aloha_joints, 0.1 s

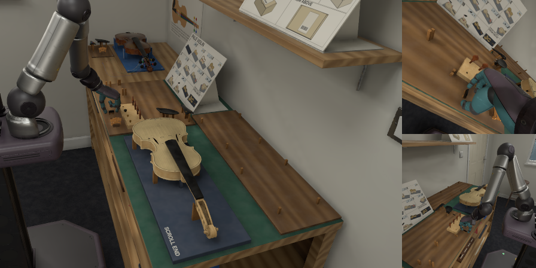R joints -7 32 48 129 -96 48 128, 369 243 29, 0 0 -100, 100 0 0, 20, tips 15 22 125, 15 71 125, 6 44 74, -10 40 66, -21 39 60. Torso joints 627. Base. Camera 169 -1175 775, 36 78 -52, 92 -37 8
[-0.120, 0.554, 0.845, 2.257, -1.671, 0.843, 2.234, 0.21, 0.015, 0.022, 0.125, 0.015, 0.071, 0.125, 0.006, 0.044, 0.074, -0.010, 0.040, 0.066, -0.021, 0.039, 0.060, 0.627, 0.000, 0.000, 0.000]

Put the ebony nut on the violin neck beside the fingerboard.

[-0.124, 0.554, 0.847, 2.257, -1.667, 0.846, 2.234, 0.19, 0.015, 0.025, 0.125, 0.015, 0.069, 0.125, 0.006, 0.044, 0.074, -0.010, 0.040, 0.066, -0.021, 0.039, 0.060, 0.627, 0.000, 0.000, 0.000]
